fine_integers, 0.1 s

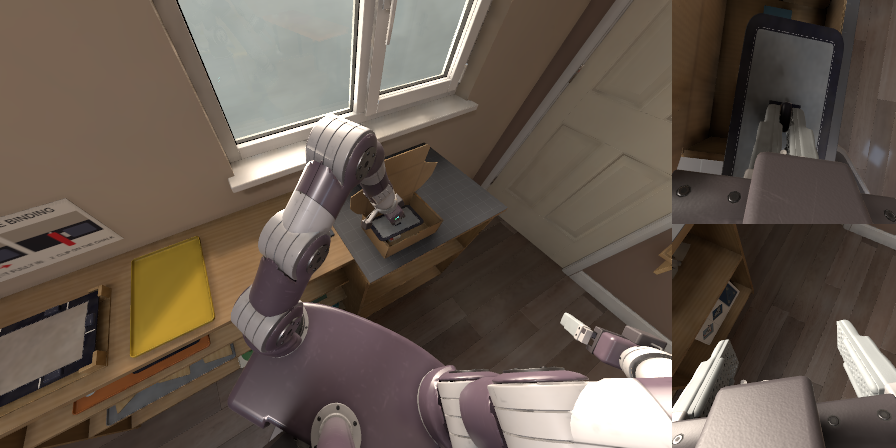R 310 -453 252, 66 -19 -73, -11 -98 16, 94. L 523 20 149, 37 -31 -88, -64 -77 0, 10. Base. Head 23 54. Camera 9 27 775, 54 23 -81, 39 -92 0
30969,-45343,25212,27608,-623,10514,9400,52283,1996,14906,27132,-9880,7008,969,0,0,0,3995,9480

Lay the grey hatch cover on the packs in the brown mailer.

30999,-45374,25182,27620,-618,10510,9400,55801,-288,15053,27105,-9665,7271,947,2,25,-2,3987,9478
